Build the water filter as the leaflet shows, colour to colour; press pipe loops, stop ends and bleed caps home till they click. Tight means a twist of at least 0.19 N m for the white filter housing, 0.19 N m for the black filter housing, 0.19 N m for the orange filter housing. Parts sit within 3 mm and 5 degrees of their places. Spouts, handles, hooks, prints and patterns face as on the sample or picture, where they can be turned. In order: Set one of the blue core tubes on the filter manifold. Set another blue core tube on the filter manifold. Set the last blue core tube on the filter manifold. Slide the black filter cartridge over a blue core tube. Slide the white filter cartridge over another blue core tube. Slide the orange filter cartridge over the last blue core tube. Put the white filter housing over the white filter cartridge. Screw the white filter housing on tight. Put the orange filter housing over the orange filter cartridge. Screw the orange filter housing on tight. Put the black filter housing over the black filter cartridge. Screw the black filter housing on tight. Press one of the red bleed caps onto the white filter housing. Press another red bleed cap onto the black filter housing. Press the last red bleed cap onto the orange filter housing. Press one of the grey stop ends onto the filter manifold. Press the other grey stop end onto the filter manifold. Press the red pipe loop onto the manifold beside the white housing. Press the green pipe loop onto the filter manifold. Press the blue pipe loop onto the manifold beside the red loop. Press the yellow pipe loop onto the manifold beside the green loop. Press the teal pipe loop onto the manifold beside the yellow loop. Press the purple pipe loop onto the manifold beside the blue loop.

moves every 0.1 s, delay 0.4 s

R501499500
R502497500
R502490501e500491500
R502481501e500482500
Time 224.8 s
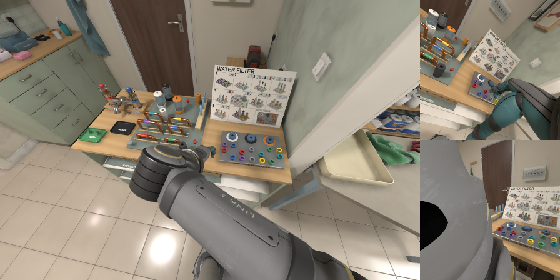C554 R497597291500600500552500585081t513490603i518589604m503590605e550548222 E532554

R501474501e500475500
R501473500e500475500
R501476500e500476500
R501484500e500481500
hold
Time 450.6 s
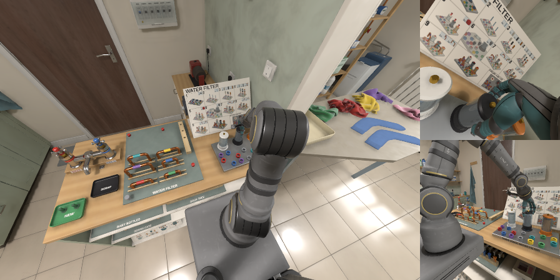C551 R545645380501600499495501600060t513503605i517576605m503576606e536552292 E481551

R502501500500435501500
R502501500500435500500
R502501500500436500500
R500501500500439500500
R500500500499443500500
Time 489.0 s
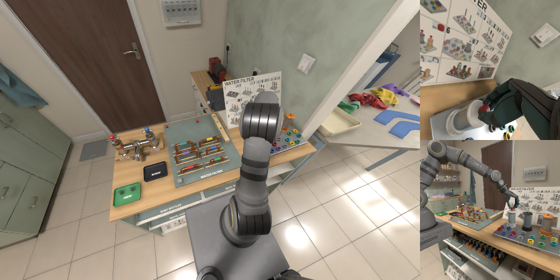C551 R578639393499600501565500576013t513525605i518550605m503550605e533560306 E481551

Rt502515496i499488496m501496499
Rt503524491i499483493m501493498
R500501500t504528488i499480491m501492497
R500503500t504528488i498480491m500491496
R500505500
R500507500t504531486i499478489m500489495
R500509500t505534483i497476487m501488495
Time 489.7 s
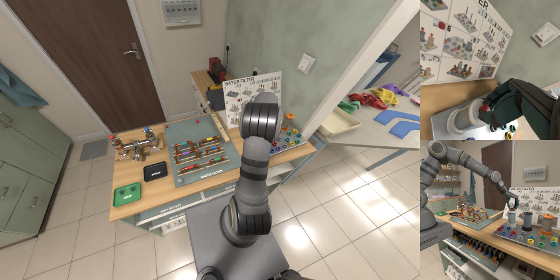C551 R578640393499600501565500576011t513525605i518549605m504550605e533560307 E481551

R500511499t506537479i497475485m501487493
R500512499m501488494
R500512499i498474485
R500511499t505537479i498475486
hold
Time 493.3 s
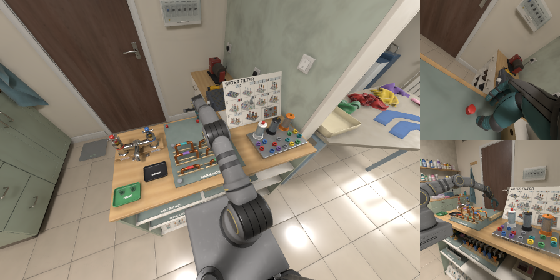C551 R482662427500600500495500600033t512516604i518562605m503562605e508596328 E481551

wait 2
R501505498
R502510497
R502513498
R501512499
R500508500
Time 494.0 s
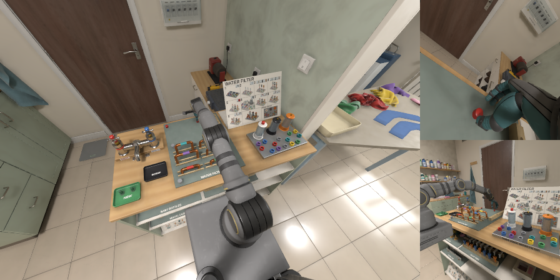C551 R480665428500600500492500600033t512516604i518562605m503562605e508601329 E481551

R500503500501500501500
hold
hold
R500499500500500500500
hold
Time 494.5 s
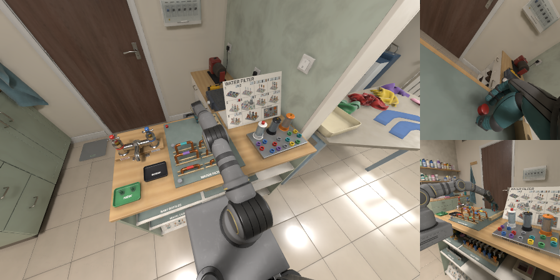C551 R480670427500600500492500600033t512516604i518562605m503562605e508602329 E481551

hold
R501499500t500503500i500497500m500497500
Rt500505500i500494500m500495500
hold
Rt500504500i500494500m500495500
Rt500504500i500494500m500495500
Ri500494500m500495500
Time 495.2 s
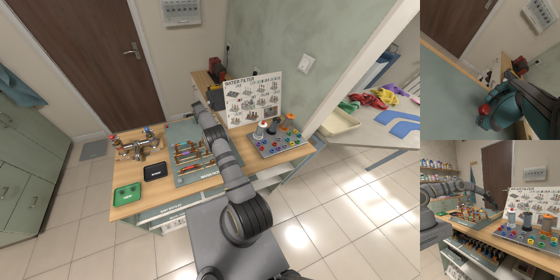C551 R480670427500600500492500600028t513519604i518559606m503560605e508602329 E481551

Rt500504500i500494500m500495500
Rt500504500i500494500m500495500
Rt500499500i500499499m500495500
Ri500500499m500495500
Rt500502500i500497499m500500499
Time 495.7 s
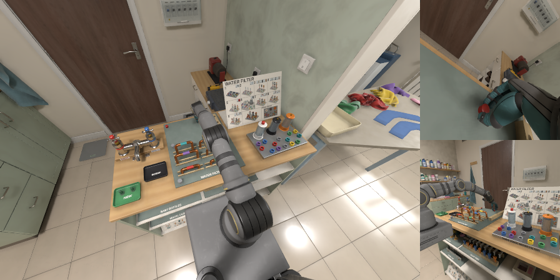C551 R480670427500600500492500600016t513523604i518551606m503552605e508602329 E481551

Rt501509498i500493499m500500499
Rt501512497i500492498m500500499
Rt501508499i500495499
Rt501507498i499494498
Rt501508498m500498499
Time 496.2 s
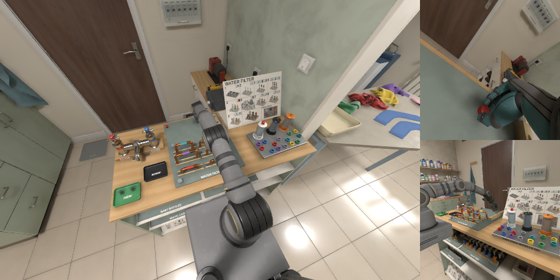C551 R480670427500600500492500600014t512522605i518550605m503549605e508602329 E481551

Rt501509498i499493498
hold
hold
hold
hold
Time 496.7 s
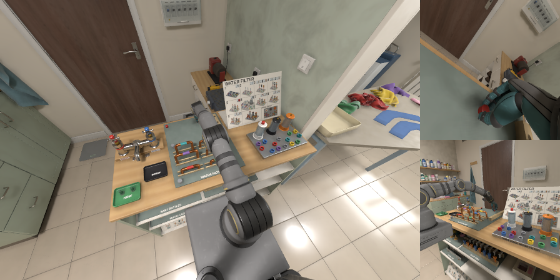C551 R480670427500600500492500600012t512524605i518549606m503549605e508601329 E481551

R501499500
R501496500
R506489497
R512481493
R526475485
R539472477
R549473472
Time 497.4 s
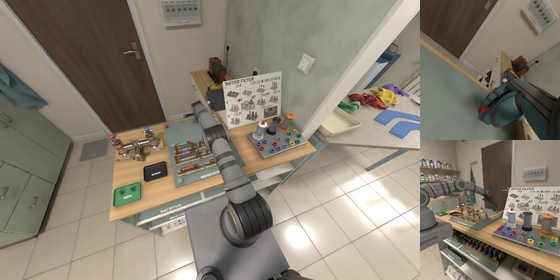C551 R480669427500600500492500600012t512524605i518549606m503549605e508600329 E481551

R552474471t502510498i499491497
R552476472t502511497
R554477474t502512496i499490496m500497499
R555478476
R556479478
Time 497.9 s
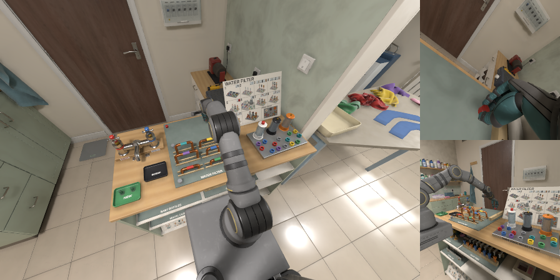C551 R495659419500600501492499600012t512524605i518549606m503549605e514581324 E481551

R557479479t502512497m501498500
R558480481t502510498i500492497m501499500
R559481484t502509498
R559482486i499493497
R560482489
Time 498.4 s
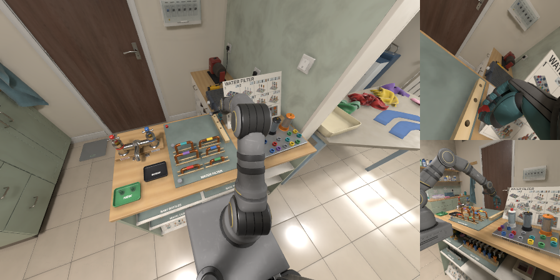C551 R520648407500600501492499600011t512524604i518548606m503549605e529565313 E481551

R560482491
R561483494
R561484496
R562486498
R562487500
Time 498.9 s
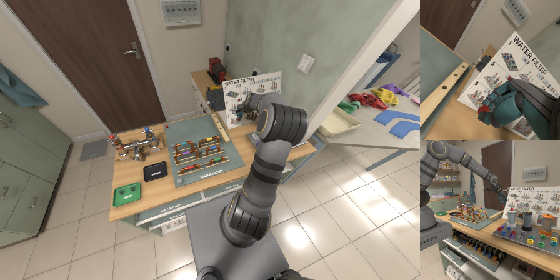C551 R550639401500600501492499600012t513524605i517549605m504549605e546560304 E481551

R563490502t501511497i500491497
R562493503t501512497i500490497m500498499
R558497504500500499500
R552502505t502512497
R539509504
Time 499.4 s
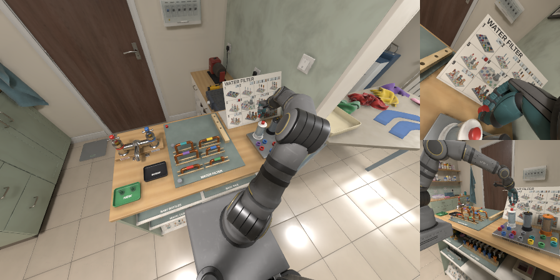C551 R576633400499600500492500600012t513524605i517549605m504549605e555563303 E481551

R525513503
R511510502
hold
R500501501
hold
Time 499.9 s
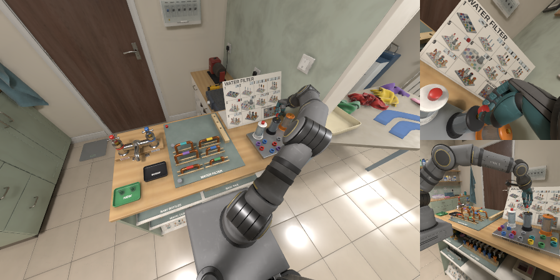C551 R599633402500600500492500600012t512524605i518548606m504549605e566574308 E481551

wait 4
R499499500
hold
hold
hold
R499501501500500501500
R499503501501500502500
R499505501
R499505501
R499506501
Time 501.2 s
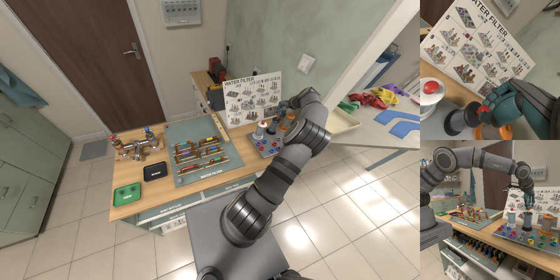C551 R601635402500600500492500600012t512524605i518548606m504549605e568576309 E481551

R499506500
R500507500
R500506500
hold
hold
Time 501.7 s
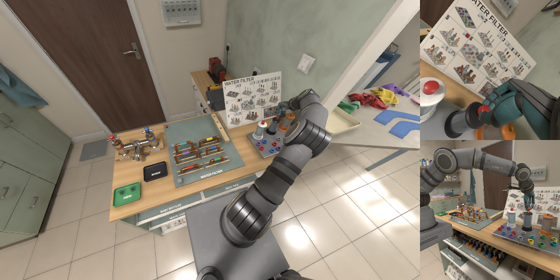C551 R601637403499600501492498600012t512524605i518548606m504549605e569577309 E481551

hold
Rt504516496i499487495m500497499
R499500500t505527489i498480490m500493497
R499501500t506538480i498473484m500489494
R499502500i497473484
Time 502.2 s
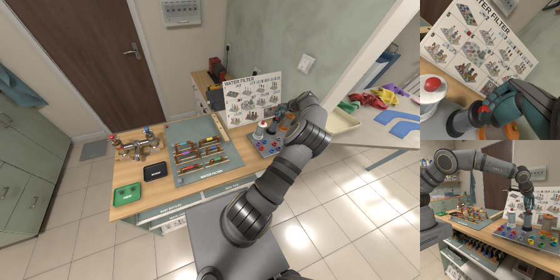C551 R601640402498600501492499600012t512524605i518548606m504549605e569578309 E481551

R500503500t507538480i497472484m501488495
R500505500t507538479
R500507500
R499509500
R499511500
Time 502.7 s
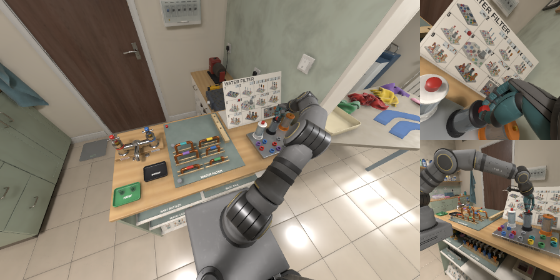C551 R601640402499600502492498600009t512526604i518547605m503548605e569578309 E481551

R499512499
hold
R499512500t505537479i497473485m500487493
hold
hold
hold
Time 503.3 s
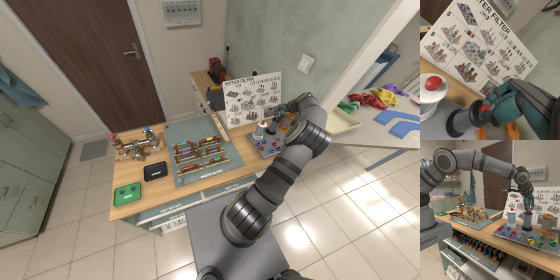C551 R601640403499600502492498600009t513526604i518547606m504548605e569578309 E481551

R501506501t505529486i497481490m504490495
R501503501t501511497i499493497m502497499
R501501501t500499500i500501500m499500500
R499498501t499499500i499501500m498501500
R495490501t500499500i499501500m498502500
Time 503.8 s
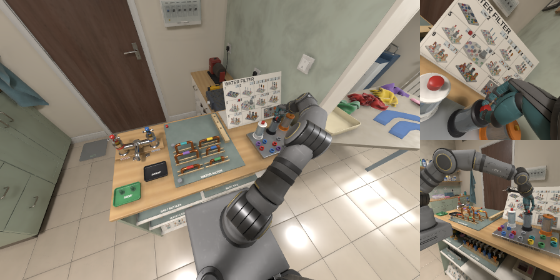C551 R601641403499600502492498600007t512527604i519546605m500548605e569578309 E481551

R488482501500499500500t500499500i499502500m499502500
R470482502501497500500t500496500i500507500m500505500
R453489503502496500500t501491500i500513500m501511500
R441497504502495500500t501493500m502510500
R438501505502495500500t501496500m502507500
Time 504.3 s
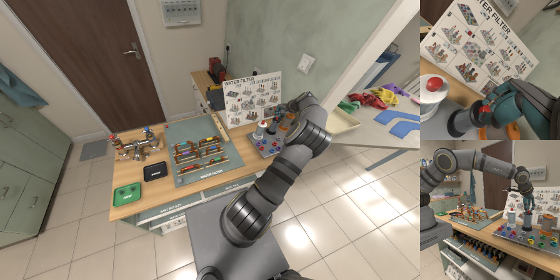C551 R599639402499600501492499600013t511524604i519548606m499550605e568576308 E481551

R438503505501494500500m503503500
R437504505501494500500
R437504504502495500500i499500499
R438505504502495501500
R438505504502495501500i499500500
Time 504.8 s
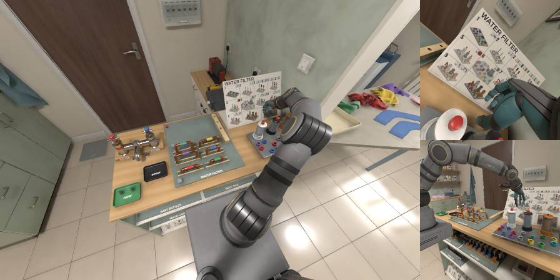C551 R580635403499600504486496599031t512517604i519561606m501560605e561568305 E481551

R438506505501494501500
R438506505502494500500
R438507505502495500500
R438507505502495501500
R439508504502495501500
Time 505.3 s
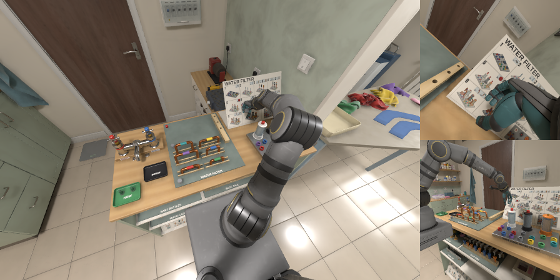C551 R548637405498600507477493597032t512516604i518561605m503562605e550562306 E481551

R439508504502494501500
R439508504502495500500
R438508505502495501500
R439509505502495501500
R439510505502494501500
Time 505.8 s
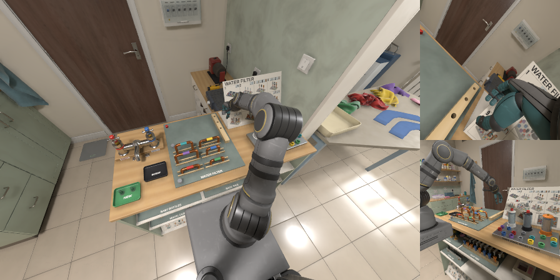C551 R520641407496599509469490594032t512516604i517561606m503562605e540563309 E481551

R439510505502494500500
R439510504502495501500
R439511504502495501500
R440512504502495501500
R440513505502495501500
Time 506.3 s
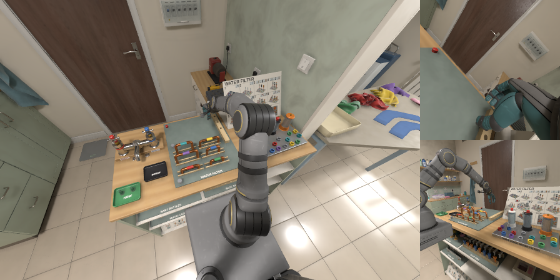C551 R494645409495599511461487591032t512516604i517561606m503562605e529565314 E481551

R440513504502495501500
R440514504502495501500
R441516504502494501500
R442518504502494501500
R447520505502495501500
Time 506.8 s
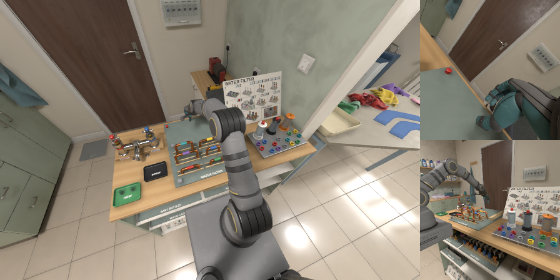C551 R463651411492599514453484587032t512516604i517561606m503562605e510577319 E481551

R454521504502496501500
R467521503502497501500
R480519501
R491512501501498501500
hold
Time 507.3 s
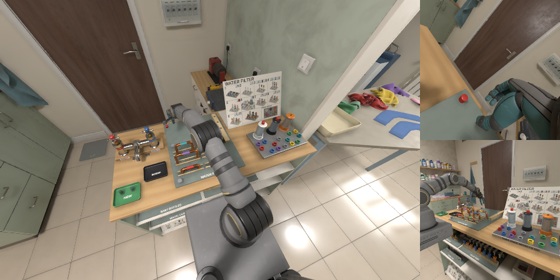C551 R436659412491598515446482582032t512516604i517561606m503562605e497597322 E481551

hold
hold
hold
hold
hold
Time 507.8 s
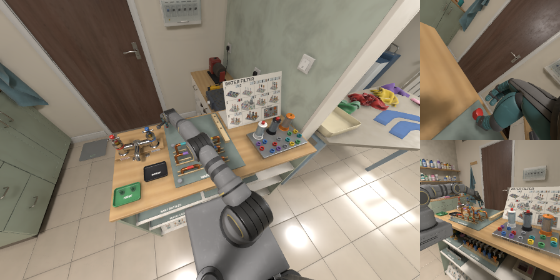C551 R429665413489598516444481580032t512516604i517561606m503562605e494606323 E481551

R502499500
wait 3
R501505501
R501510502500501501500
R501514502
R501512501
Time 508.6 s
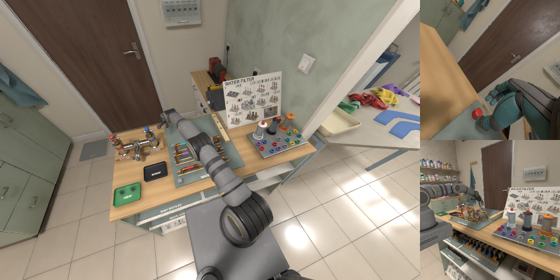C551 R429665413489598516444480580032t512516604i517561606m503562605e495606323 E481551

R501508500
hold
hold
hold
Rt500505500i500494500m500495500
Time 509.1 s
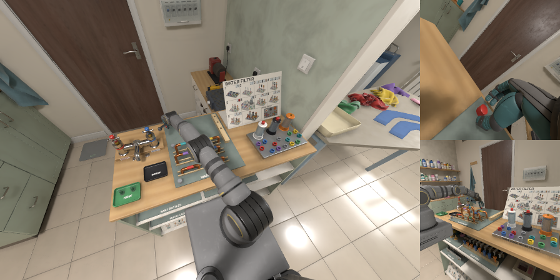C551 R429670413488598516445480581032t512516604i517561606m503562605e494610323 E481551

hold
R500499501i500494500
Rt500504500i500494500m500495500
Rt500504500i500494500m500495500
R501500500t500504500i500494500m500495500
Rt500504500i500493499m500495500
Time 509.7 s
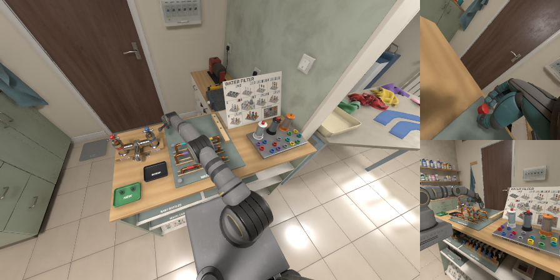C551 R429670413488598516445480581024t513520604i517557606m503558605e494610323 E481551

Rt500499500i500499499m500495500
Rm500495500
Rm500495500
Rt501502500i500499500m501500500
Rt501507498i500496499m500500499
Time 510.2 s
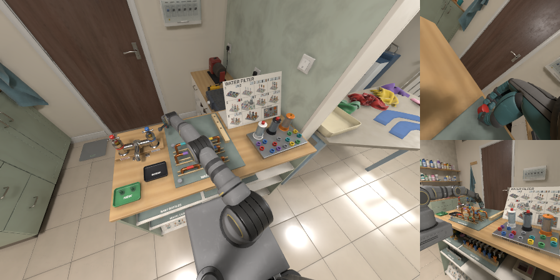C551 R429670413488598516445480581015t512523605i518550606m503550605e494611323 E481551

Rt500509498i500495499m500500499
Rm500498499
Rt500508498i500495498
hold
Rm500497499
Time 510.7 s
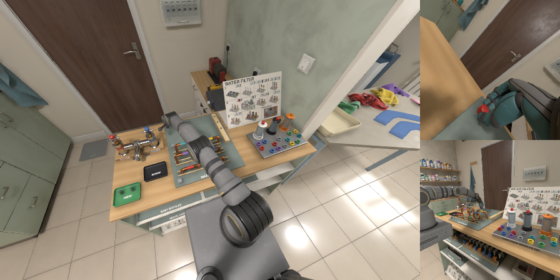C551 R429670413488598516445480581013t513524604i518551605m503549605e494611323 E481551

hold
R501499500
hold
R501498500
R500497500
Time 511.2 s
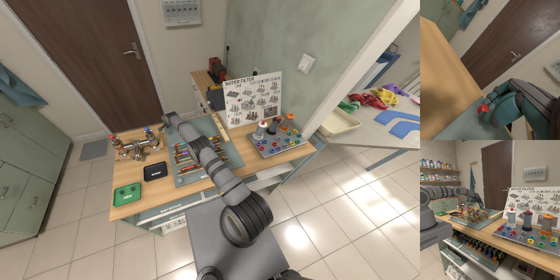C551 R429670413488598516445480581012t512524604i518550605m503548605e494611323 E481551

R504493500500501500500
R510487500500502500500
R523481500500505500500
R539480499500508500500
R553481498500510500500
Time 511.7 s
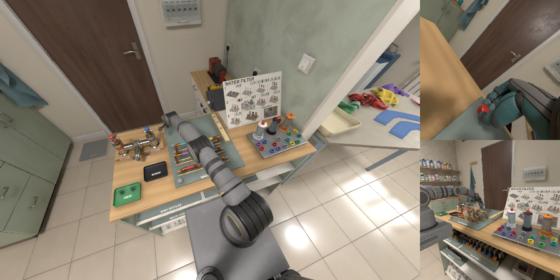C551 R429669413488598516445480581012t512524604i518550605m503548605e494610323 E481551

R560483498500511500500
R561485498499512499500t501508498i499494498
R561486498499512499500t501509498m501497498
R561487498499512499500t501511497i499493498
R561487499500511500500
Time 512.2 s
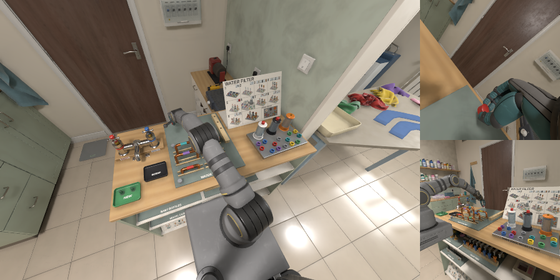C551 R447661413490598518455479587012t512524604i518550605m503548605e500588321 E481551

R561488499500511500500m500497499
R561488499500512500500t501509498i500494498
R561488499499512499500t501507499i500495499m500498500
R561488499499512499500m500498499
R561488499499512500500
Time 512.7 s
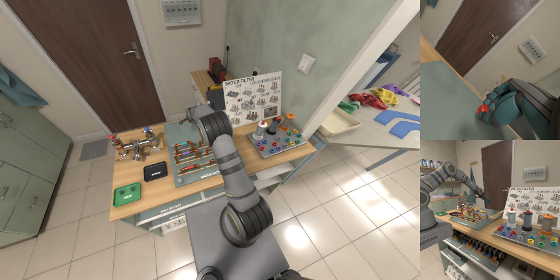C551 R475655413494598520472479594012t512524604i517550605m504548605e509574316 E481551

R561489499500512500500
R560489499500511500500
R560489499500511500500
R561489499500511500500
R561490499500512499500
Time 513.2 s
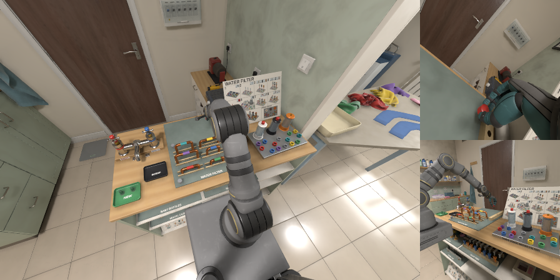C551 R500650413497598520488480597012t513524605i518550605m504548605e516568313 E481551

R561490498500512499500
R560490499500512500500
R561490499500512500500
R561490499499512500500
R561490499500512499500
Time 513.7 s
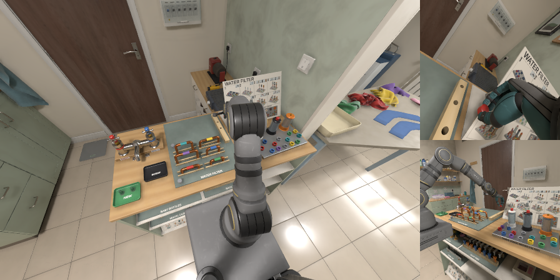C551 R531645412502598520508480598012t513524605i518550605m503548605e527563311 E481551

R561491499500511500500
R561491499500511500500
R561491499500511500500
R560491499500512499500
R560492499500512499500
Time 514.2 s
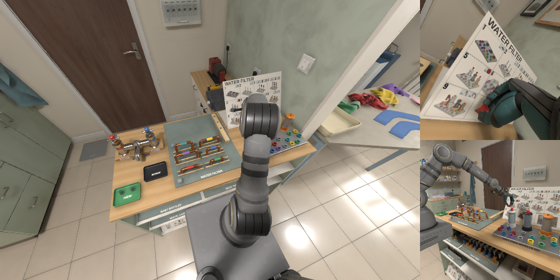C551 R559641412505598519526480594012t513524605i518550605m503548605e535563311 E481551

R561492499500512500500
R561492499500512500500
R561493499500512500500
R560493499500511499500
R559495499500511499500
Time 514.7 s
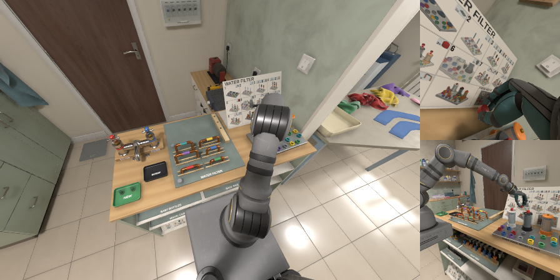C551 R587637412509598518543480588012t513524605i518550605m503548605e544567313 E481551

R554496499501510499500
R545499499501509500500
R535502499500507500500
R522503499500505500500
R510502500
